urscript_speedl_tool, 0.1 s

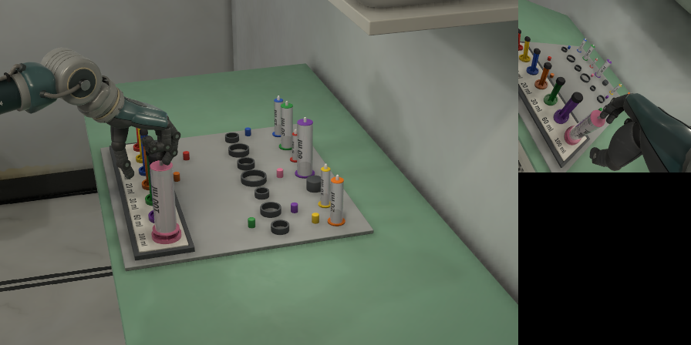R -195 626 1251, 7 100 5, 77 -9 63, 50, tips 15 14 124, 24 79 125, 6 79 125, -10 40 66, -21 39 60. Camera 805, -1 46 89, 100 2 0

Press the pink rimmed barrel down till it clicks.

speedl(in_tool([0.007, 0.007, -0.080, 0.00, 0.00, 0.00]), a=5)
rq_move(123)
set_thumb([0.000, 0.000, 0.000])
set_index([0.000, 0.000, 0.000])
set_middle([0.000, 0.000, 0.000])
set_ring([0.000, 0.000, 0.000])
set_little([0.000, 0.000, 0.000])
